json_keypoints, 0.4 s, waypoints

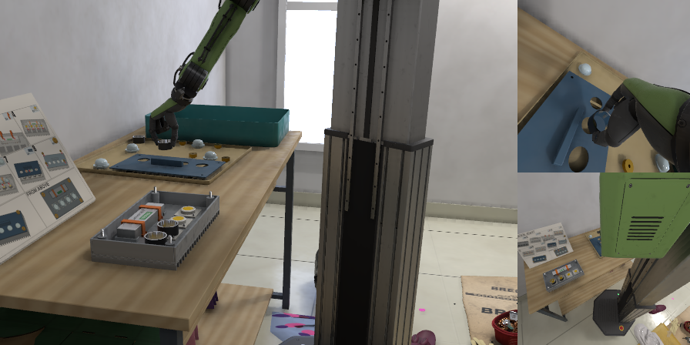R 147 -568 83, -5 2 -100, 36 -93 -3, 23, tips 15 21 125, 15 74 125, 7 44 63, -10 42 56. Base. Camera 1097 734 461, -69 -66 -28, -69 72 2
{"arm": {"points": [152.8, -569.5, 202.8, 139.4, -547.5, 83.6, 155.1, -587.7, 82.2], "thumb": [15.0, 20.6, 124.6], "index": [15.0, 73.5, 125.4], "middle": [6.6, 44.1, 63.3], "ring": [-9.8, 42.0, 56.5]}, "base": [0.0, 0.0, 0.000]}

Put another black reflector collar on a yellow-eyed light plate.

{"arm": {"points": [209.2, -507.5, 202.3, 195.3, -491.1, 83.4, 210.9, -514.8, 81.7], "thumb": [15.3, 28.5, 122.8], "index": [15.9, 64.8, 124.1], "middle": [6.6, 44.8, 62.6], "ring": [-9.8, 42.6, 56.1]}}
